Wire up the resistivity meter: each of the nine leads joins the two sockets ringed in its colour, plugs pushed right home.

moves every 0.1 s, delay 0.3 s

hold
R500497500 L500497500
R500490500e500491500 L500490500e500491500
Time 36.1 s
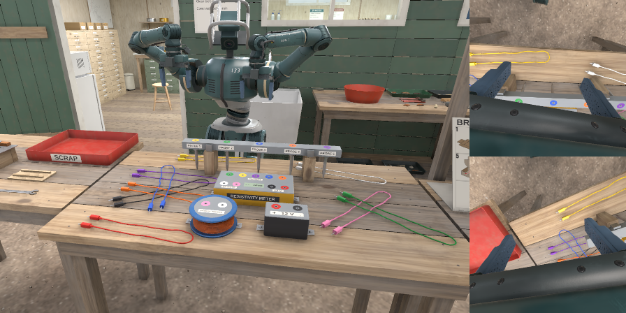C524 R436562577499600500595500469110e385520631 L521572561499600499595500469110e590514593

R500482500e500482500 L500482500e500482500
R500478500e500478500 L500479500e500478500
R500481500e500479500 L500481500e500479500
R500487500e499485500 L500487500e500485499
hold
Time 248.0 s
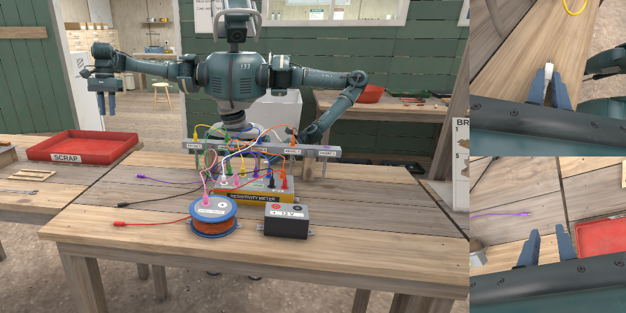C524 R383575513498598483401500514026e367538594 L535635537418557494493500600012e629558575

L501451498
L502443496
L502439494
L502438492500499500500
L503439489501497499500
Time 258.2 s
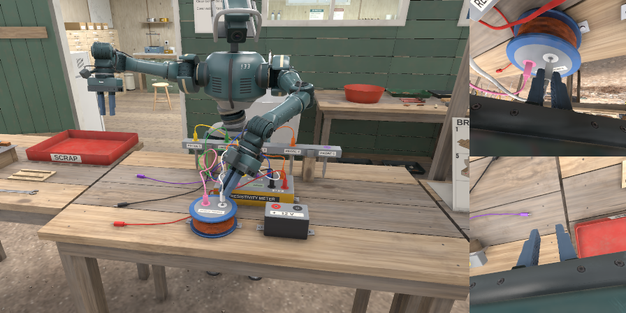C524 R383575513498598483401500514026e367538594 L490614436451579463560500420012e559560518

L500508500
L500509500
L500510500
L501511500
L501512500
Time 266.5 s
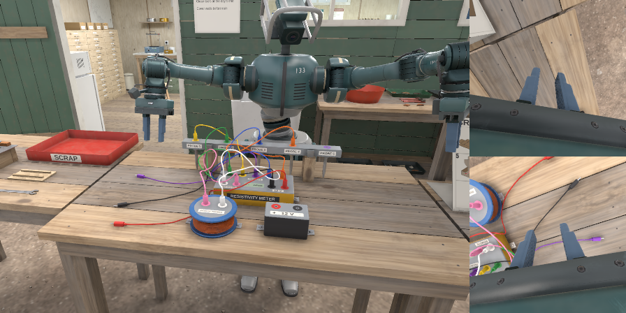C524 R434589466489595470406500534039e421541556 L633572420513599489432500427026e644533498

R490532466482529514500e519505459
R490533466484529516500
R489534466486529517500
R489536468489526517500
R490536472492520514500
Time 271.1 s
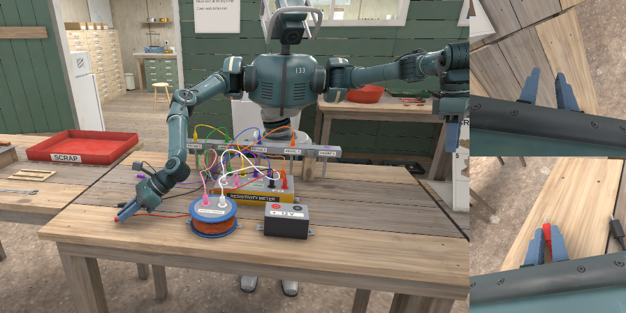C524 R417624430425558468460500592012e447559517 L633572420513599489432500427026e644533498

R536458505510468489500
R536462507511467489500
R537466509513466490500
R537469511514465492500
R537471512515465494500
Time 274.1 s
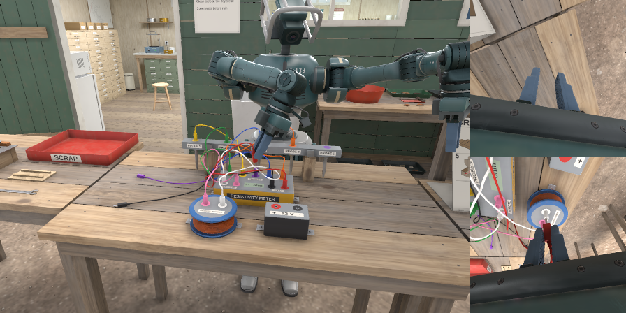C524 R514585439458590487531501405012e489533505 L633572420513599489432500427026e644533498

R528518484496482508500
R533525480496482508500
R530530480496484506500
R519535487497490503500
R507536495
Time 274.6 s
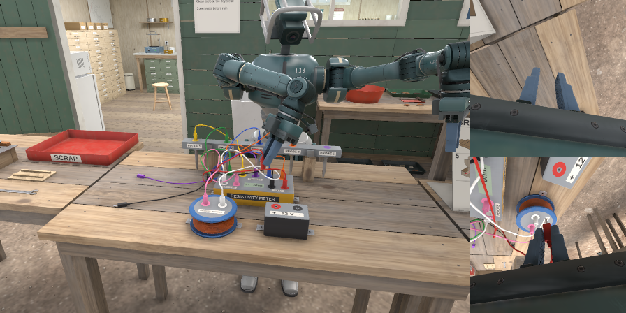C524 R523591434454585473550500414012e499538504 L633572420513599489432500427026e644533498

R500528500
R500517501
R500507500
hold
R500500500
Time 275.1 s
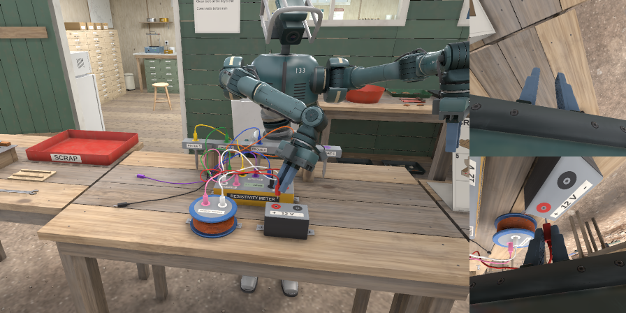C524 R530607430455582466560500420012e505547503 L633572420513599489432500427026e644533498

hold
hold
R499502500
R498504499
R497505499
R498505499
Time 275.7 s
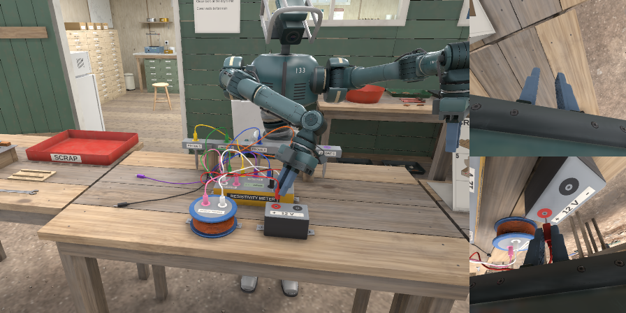C524 R530608430455582466560499420012e505547503 L633572420513599489432500427026e644533498

R500506500
R501506501
R501506501
R500506500
R500506500
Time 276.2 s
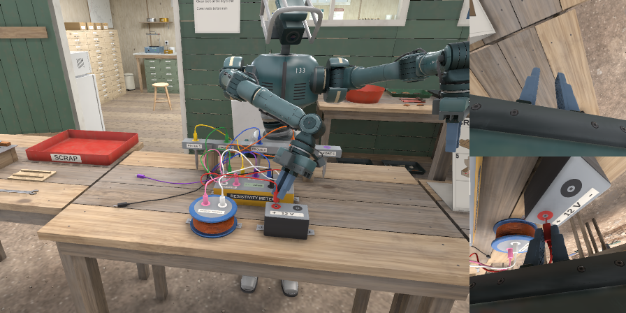C524 R529611429455582466560499420012e505549503 L633572420513599489432500427026e644533498

R500507500
R500508500
R500508500
R500510500
R500511500
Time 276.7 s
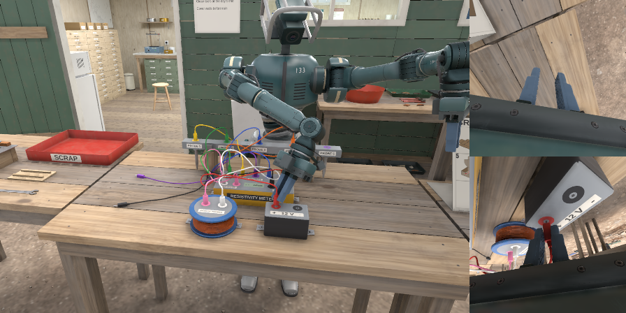C524 R529614429454582465560499420012e505551503 L633572420513599489432500427026e644533498

R500513500
R500512500
hold
hold
R500506500
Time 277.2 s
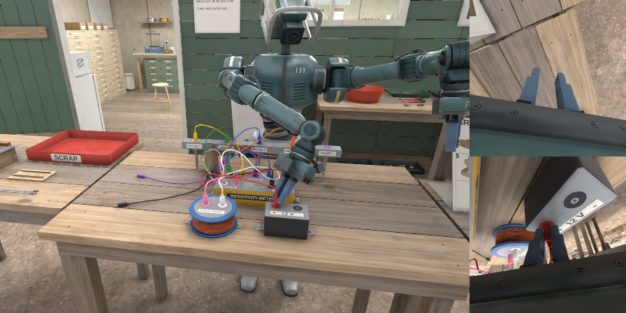C524 R529615429454581465560499420012e506552503 L633571420513599488432500427026e644533498

R500500500
R500499500
hold
hold
hold
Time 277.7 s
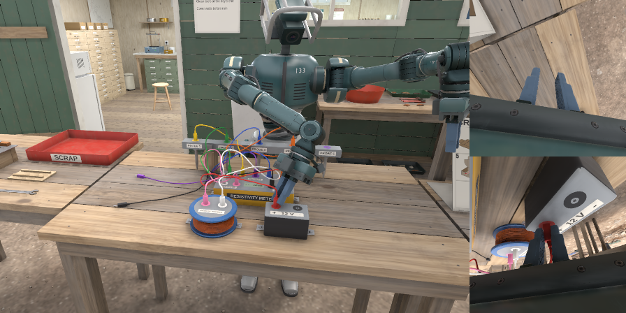C524 R529615429454582465560500420012e505551503 L633572420513599489432500427026e644533498

R500499500500500500514
hold
hold
hold
hold
hold
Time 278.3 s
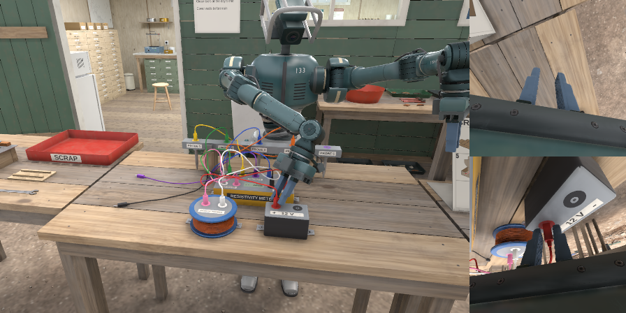C524 R529615429455582465560499420026e505551503 L633572420513599489432500427026e644533498

R501493501
R502483503501501500500
R502469507502507498500
R499459510503514495500
R492458512505523491500
R485463514506531487500
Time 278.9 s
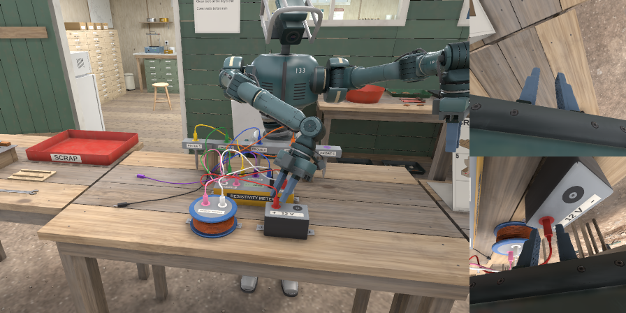C524 R530610430454583467558500419026e505547503 L633572420513599489432500427026e644533498

R481473514504535485500
R477479513502536485500
R475485511501536484500
R476489510499535484500
R477492509496535485500
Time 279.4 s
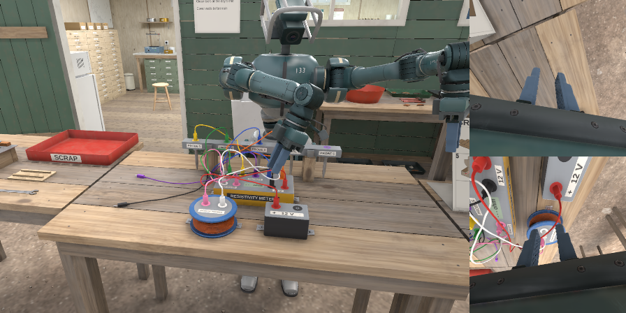C524 R523591437464593495511499401026e500540503 L633572420513599489432500427026e644533498

R476494508494536485500
R476496506492537486500e443495514
R476498505491536487500e446494518
R476499504489536489500
R475500503487537490500
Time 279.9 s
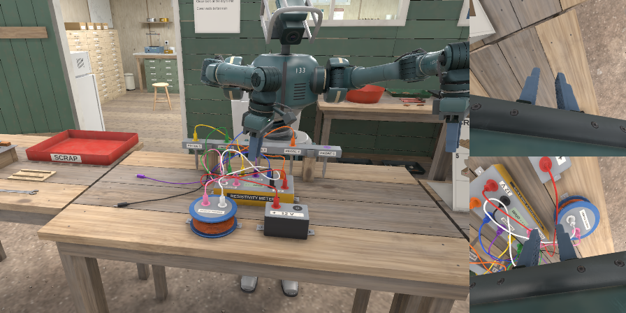C524 R510586442494600503447499415026e473537507 L633572420513599489432500427026e644533498

R474501502486537492500
R473502502486536494500
R472502502485536496500
R471503502484536498500
R470504503484536501500
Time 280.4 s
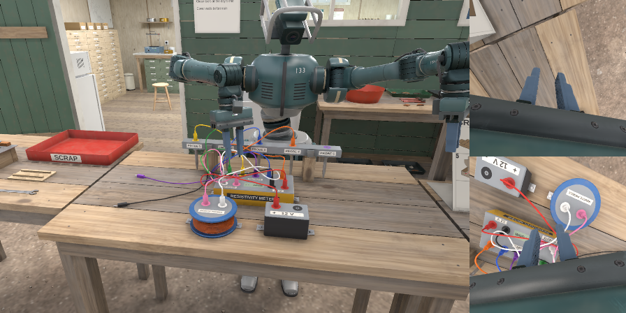C524 R497586444507597478406499467026e448535519 L633572420513599489432500427026e644533498

R468505504484537503500
R467505504485536505500
R465506505486536506500
R463507506487536508500
R461509508488536511500e510500490
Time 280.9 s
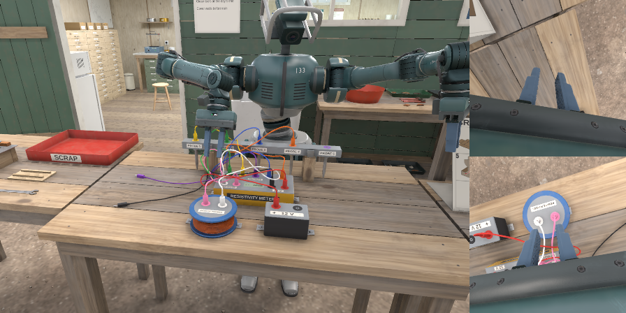C524 R480588445482586452406499533026e439534528 L633572420513599489432500427026e644533498

R459510510489536513500e514501486
R457511511491535513500
R454517513494530511500
R451522514496522509500
R449527513498512506500
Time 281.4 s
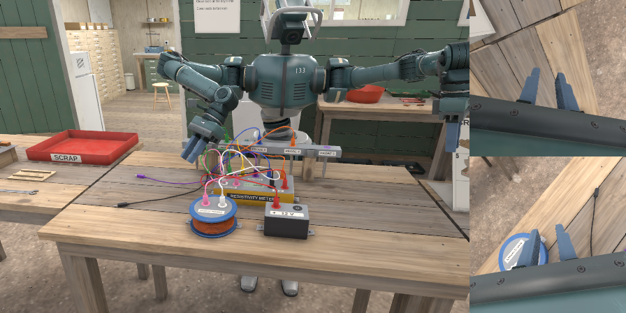C524 R459592449437567460446499584026e444536523 L633572420513599489432500427026e644533498

R449533512499505502500
R451538511
R455541509e485515514
R464541507
R474536504
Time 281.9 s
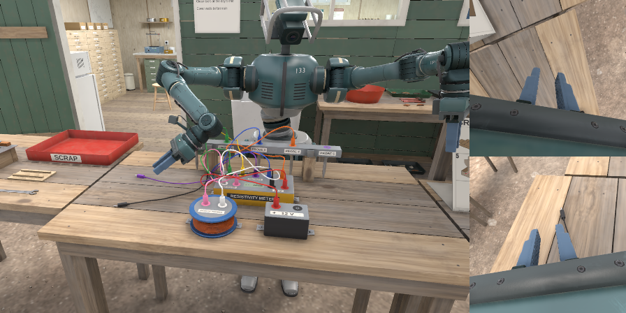C524 R432606456421557477472500596026e437545527 L633572420513599489432500427026e644533498

R484528503
R492518501
R497508500
hold
R500500500
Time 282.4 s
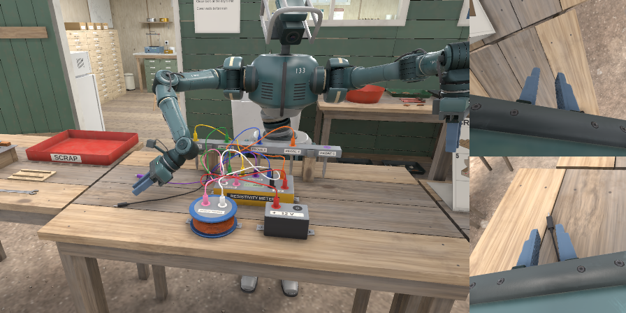C524 R417625458421557477472500596026e435553529 L633572420513599489432500427026e644533498

hold
R499501500
R495502499
R490504498500500501500
R484507496
R481509495
R483508495
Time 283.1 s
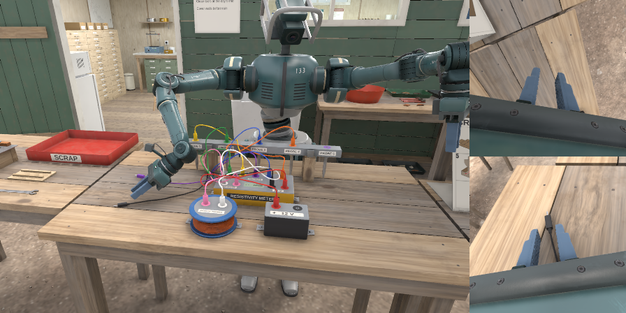C524 R415626458421557477472500596026e435554529 L633572420513599489432500427026e644533498

R488507496500500501500
R493507497
R496509499
R498509500
R499506500
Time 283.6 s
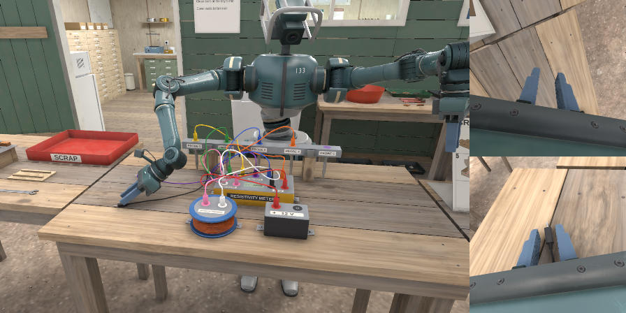C524 R407631455421556477472500596026e436557528 L633572420513599489432500427026e644533498

R500504499
hold
hold
R500501500500500499474
hold
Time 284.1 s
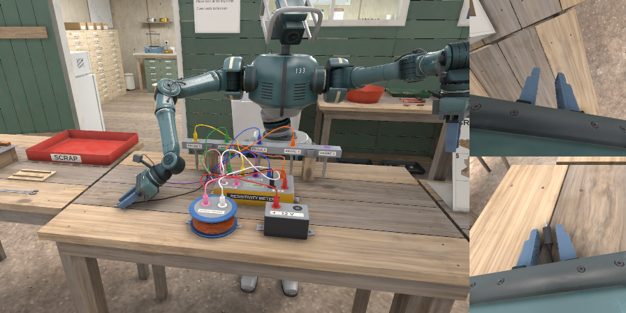C524 R406634455420556477472500596026e436559528 L633572420513599489432500427026e644533498

hold
hold
hold
hold
R503494501
